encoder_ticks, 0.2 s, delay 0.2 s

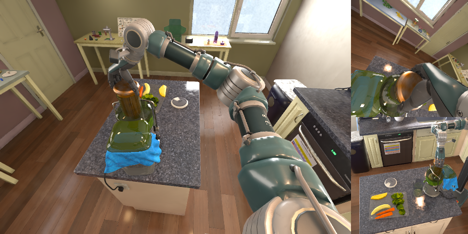R joints 88 38 -68 84 84 -75 5, 629 -90 406, -4 -1 -100, 76 64 -4, 84, tips 15 -7 124, 22 93 125, 4 90 124, -13 92 121, -28 99 105. Torso joints 914. Base. Head -28 45. Camera 123 -43 724, 62 -33 -71, -47 -88 0
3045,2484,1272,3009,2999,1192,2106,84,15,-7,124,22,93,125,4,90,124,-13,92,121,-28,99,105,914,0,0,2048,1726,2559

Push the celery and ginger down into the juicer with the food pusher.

3040,2488,1273,3014,2997,1199,2104,69,15,47,122,21,66,124,4,81,124,-11,85,122,-28,99,105,914,0,0,2048,1726,2559
